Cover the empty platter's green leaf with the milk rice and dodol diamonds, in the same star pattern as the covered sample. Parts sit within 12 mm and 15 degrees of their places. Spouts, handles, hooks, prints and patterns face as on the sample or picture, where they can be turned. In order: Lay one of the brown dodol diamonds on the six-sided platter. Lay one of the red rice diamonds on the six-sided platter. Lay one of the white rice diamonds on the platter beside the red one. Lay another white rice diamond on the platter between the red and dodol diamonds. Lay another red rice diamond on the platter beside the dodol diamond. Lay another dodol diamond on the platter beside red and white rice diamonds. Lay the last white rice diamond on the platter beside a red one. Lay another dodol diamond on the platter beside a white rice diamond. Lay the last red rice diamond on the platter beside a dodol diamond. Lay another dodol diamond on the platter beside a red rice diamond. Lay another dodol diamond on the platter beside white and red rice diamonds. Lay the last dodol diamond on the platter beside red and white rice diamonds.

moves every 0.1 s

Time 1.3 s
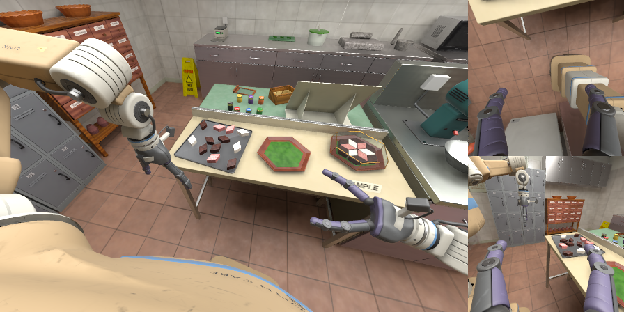C548 R552584292414507551551503586126t500426646i500574647e613594204 L449599315500600500594500465126t500575646i500426647e398516315 E520548

R500499499 L500499499
B502499500
B506496499
R500499499 B511493498
B517489497
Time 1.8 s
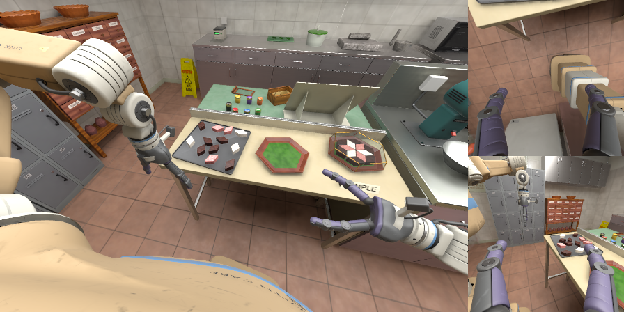C548 R553584293414507551551503586126t500426646i500574647e613594204 L449600316500600500594500465126t500575646i500426647e398516315 E520548

B523486496
B528483495
B532480494
B536478494
B540475493
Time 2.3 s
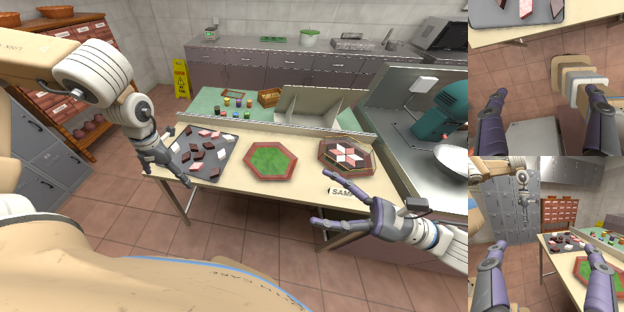C548 R552584292414507551551503586126t500426646i500574647e611594203 L449600316500600500594500465126t500575646i500426647e396516313 E520548

B543473492
B544473492
B547471492
B546471492
B545472492
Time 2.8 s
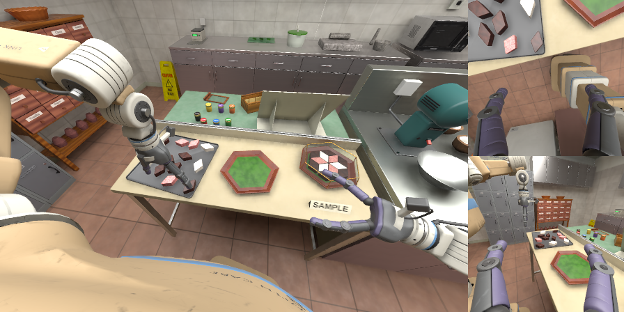C548 R552584292414507551551503586126t500426646i500574647e610594202 L449600315500600500594500465126t500575646i500426647e395516312 E520548

B544473492
B543473492
B541474493
B539476494
B535479494
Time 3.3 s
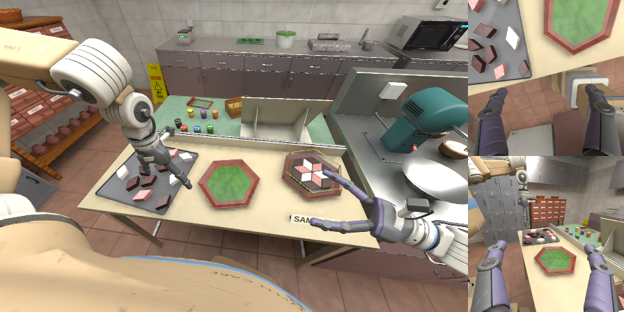C548 R552584292414507551551503586126t500426646i500574647e610594202 L449599315500600500594500465126t500575646i500426647e396516313 E520548

B530481494
B525484496
B520488497
B514491497
L498499499 B508495498
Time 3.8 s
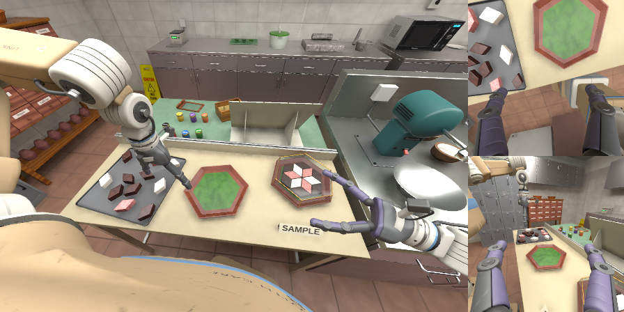C549 R552584292414507551551503586126t500426646i500574647e612594202 L449599315500600500594500465126t500575646i500426647e397516314 E520548

hold
hold
hold
hold
hold
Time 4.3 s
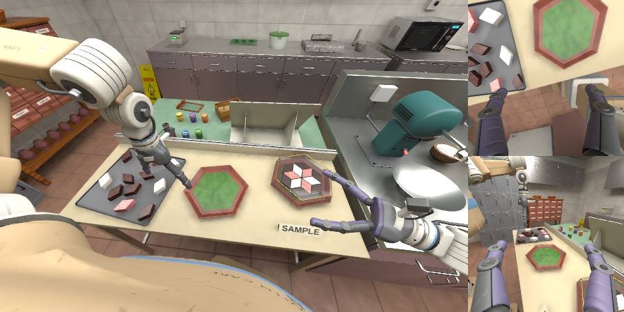C548 R552584292414507551551503586126t500426646i500574647e613594204 L449599316500600500594500465126t500575646i500426647e398516315 E520548

hold
hold
hold
E504501
E524504
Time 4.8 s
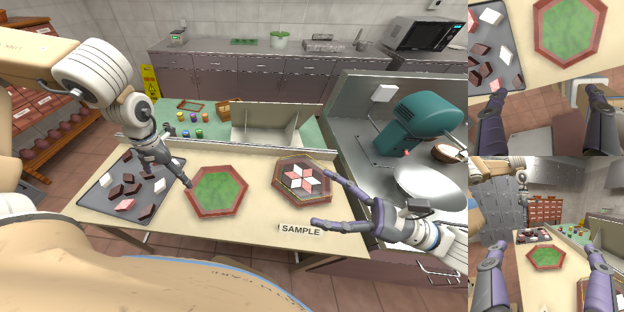C549 R553584292415507552552503585126t500426646i500574647e612594202 L450599316500600500593500464126t500575646i500426647e399516316 E521548

E553508
E577512
E584513
E567511
hold
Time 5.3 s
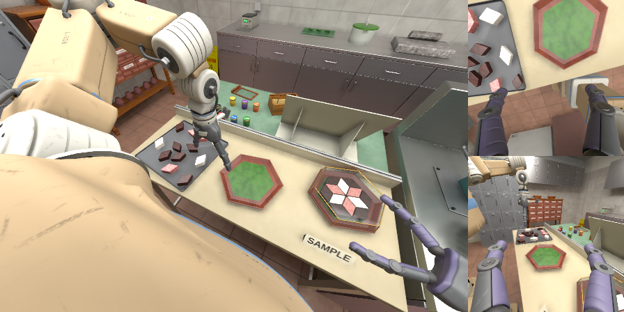C552 R572583269439507579579503561126t500426646i500574647e596593165 L484598329500600500575500433126t500575646i500426647e436515347 E542552

hold
hold
hold
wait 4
L501499498500499499500
L504500496499496498500
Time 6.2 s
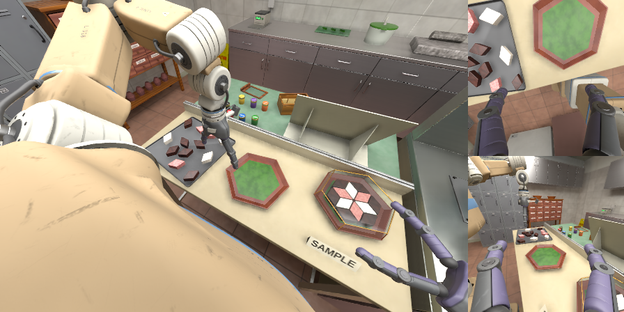C552 R573582267441507581581503559126t500426646i500574647e593592162 L488598329501600500573500431126t500575646i500426647e440515349 E544552

L507502493498493498500e504507503
L510502491497491497500e505511504
L513503488496489495500e503513504
L517503486495485494500e505515504
L518503483494482493500e504517504
